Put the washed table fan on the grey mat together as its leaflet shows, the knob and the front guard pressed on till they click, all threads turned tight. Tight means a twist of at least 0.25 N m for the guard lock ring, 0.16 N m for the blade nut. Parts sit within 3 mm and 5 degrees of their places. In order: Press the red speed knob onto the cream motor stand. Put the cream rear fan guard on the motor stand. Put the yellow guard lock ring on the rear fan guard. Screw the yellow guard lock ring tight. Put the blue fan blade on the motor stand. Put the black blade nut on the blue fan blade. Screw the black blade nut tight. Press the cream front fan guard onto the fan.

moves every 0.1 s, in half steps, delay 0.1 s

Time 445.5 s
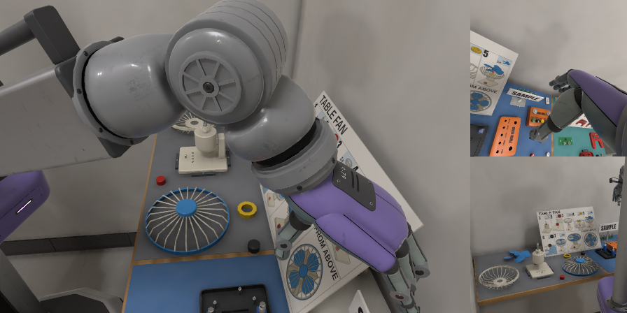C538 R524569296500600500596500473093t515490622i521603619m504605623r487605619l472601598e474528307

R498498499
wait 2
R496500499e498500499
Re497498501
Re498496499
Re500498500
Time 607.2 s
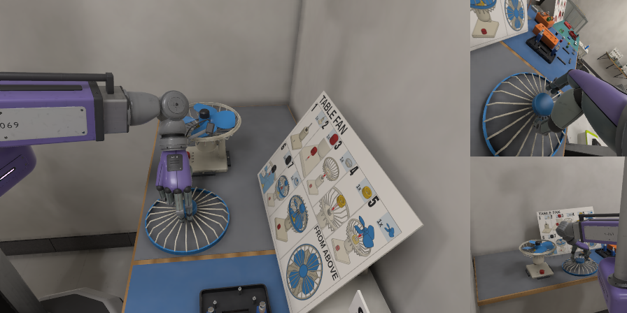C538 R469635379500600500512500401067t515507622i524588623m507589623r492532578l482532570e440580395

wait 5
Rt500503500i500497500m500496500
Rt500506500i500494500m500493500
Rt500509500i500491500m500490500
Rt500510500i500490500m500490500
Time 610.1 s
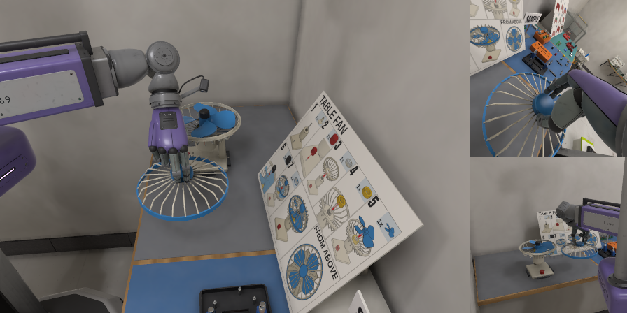C538 R468603381500600500521500402043t515517622i524574623m506574623r492529565l483531557e436552395

R486412544500484500500
R484434562500482500500
R482464583500478500500
R490486597500478500500
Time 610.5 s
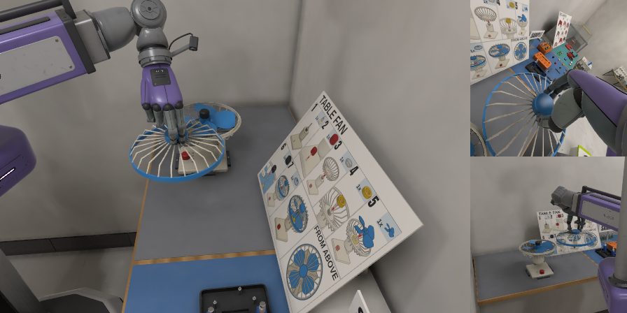C538 R466588390500600500531500405043t515517622i524574623m506574623r492529565l483531557e433542401

R503492601500480500500
R517494600502482501500
R527494600502484501500
R537494597502484501500
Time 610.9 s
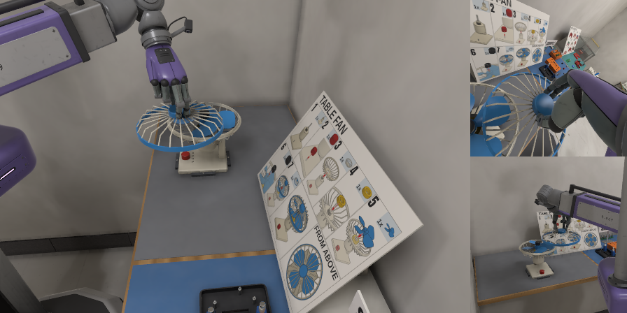C538 R467586414500600499546499411043t515517622i524574623m506574623r492529565l483531557e433540423

R540494594502484501500
R537504584503486499500
R531520571503488499500
R521534548
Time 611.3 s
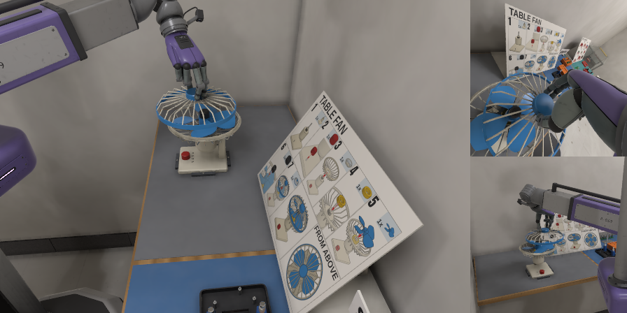C538 R474586431500600499555500416043t515517622i524574623m506574623r492529565l483531557e438539435

R509540522
R501530503501498498500
R499514497
hold
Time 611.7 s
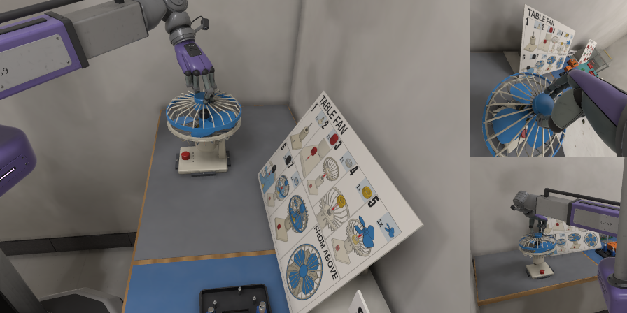C538 R477593438500600499558499418043t515517622i524574623m506574623r492529565l483531557e440546440

hold
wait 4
R499500497
R499502497
R499504497502502501500
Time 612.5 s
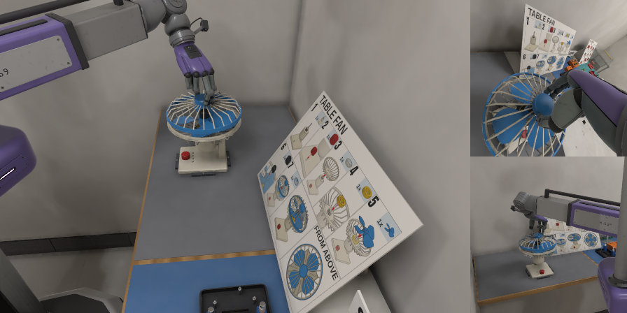C538 R477594438500600500558500418043t515517622i524574623m506574623r492529565l483531557e440546440

R499506497
R499506497499502502500i498488498m501489497r500500498l501500500
R499506497
R501508498
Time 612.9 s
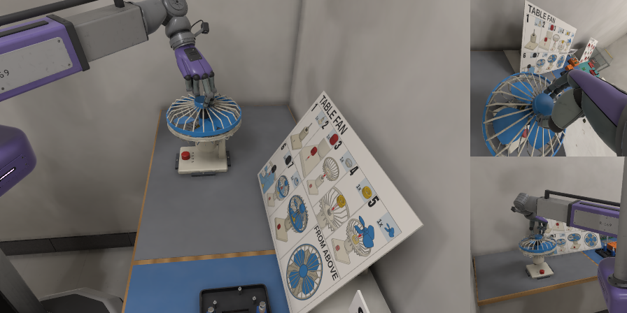C538 R477595438500600500557500418043t515516622i524574623m506574623r492529565l483531557e441547440

R499508497
R499508497
R499508497
R499508497
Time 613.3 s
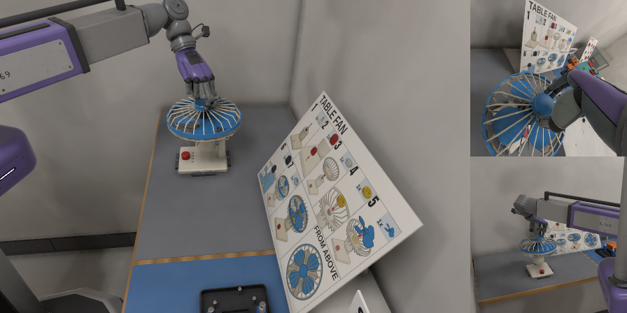C538 R477598438499600500556500417043t515516622i524574623m507574623r492529564l483531556e441549440

R499508497
R498510499
R498496499
Rt502520495i498489498
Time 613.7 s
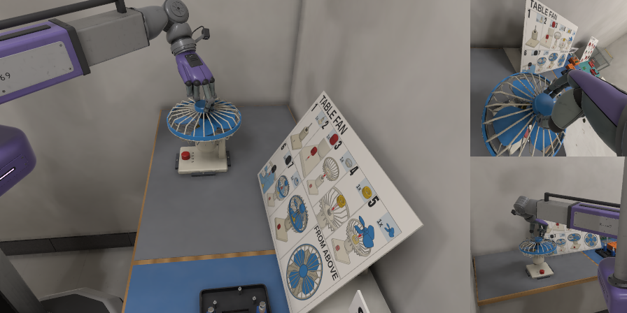C538 R477599438500600500556500417043t515516622i524574623m507574623r492529564l483531556e441550440

Rt502521495
hold
R499498497
hold
R499500497
R499504497
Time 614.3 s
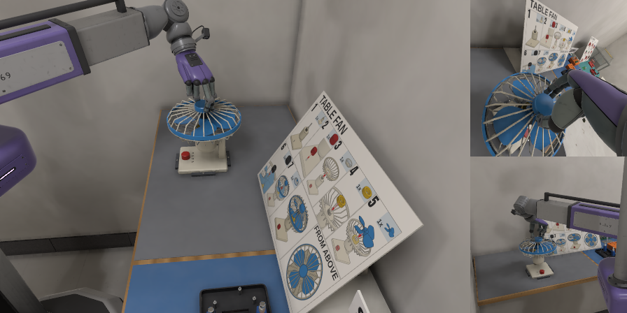C538 R477599438499600500556500417043t515516622i524574623m507574623r492529564l483531556e441550440

R499508497
R499510497
R501514498
R500516500
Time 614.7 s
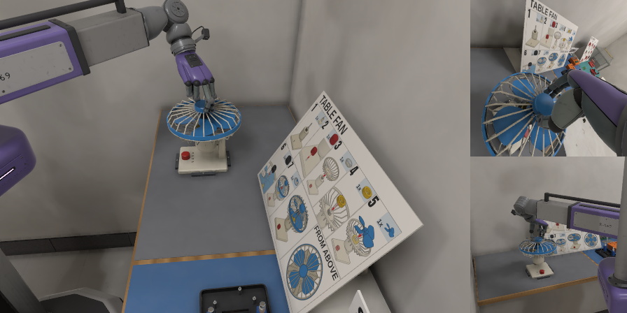C538 R477599438500600500556500417043t515516622i524574623m507573623r492529564l483531556e441550440

R498520499i499488498m499489496
R501524498
R501526498
R499528497
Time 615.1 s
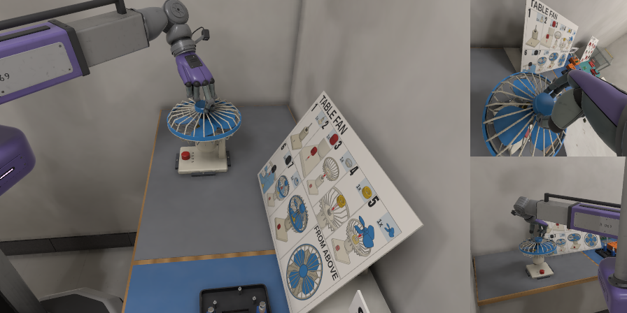C538 R477600438500600500556500417042t515517621i525574623m507574622r492529564l483531556e441551440

R503500499500500500500
R501500498
hold
hold
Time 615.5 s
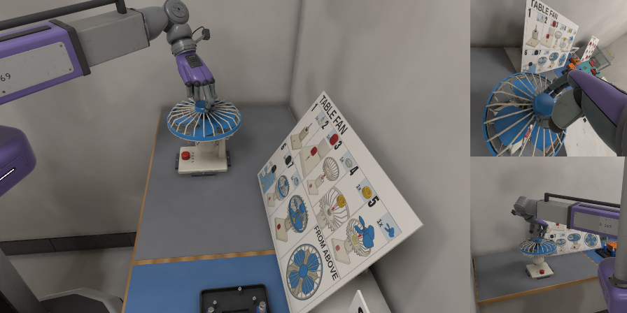C538 R477599438500600500556501417043t515516622i525574623m506574622r492529564l483531556e441550440

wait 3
R499500497
R499498497
R499496497
R499494497
hold
hold
Rt501511498i499494499m500494499r500500499
Rt500501500i500501500m500501500r500500501
Rt500499500r499500500
Rr500500499
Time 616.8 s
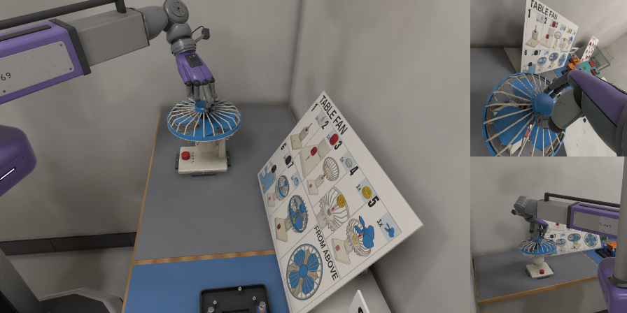C538 R477599438500600500556501417046t515515622i525575623m506575623r492529565l483531557e441550440

Rt500499500i500501500m500501500r500500499
R498494499
R498478499t500495500i500505500m500505500r500500501l500500501
R496458499t500493500i499509500m500509500r500500503l500500502
R482440496t500491500i499512500m500512500r499502509l499500508
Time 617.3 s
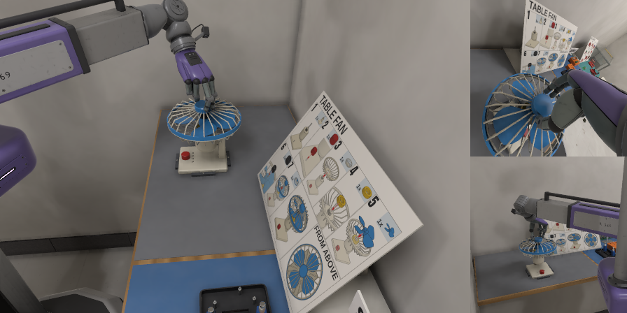C538 R477597438500600500556500417050t515513622i525577623m506577622r493529565l483531557e440548440

R468434495t500491500i499512499m500512500l500500506
R455436494t500492500i500510499m500510501r499502508l499502510
R451444495t500496500m500507500
R459460496m500503500l500501502
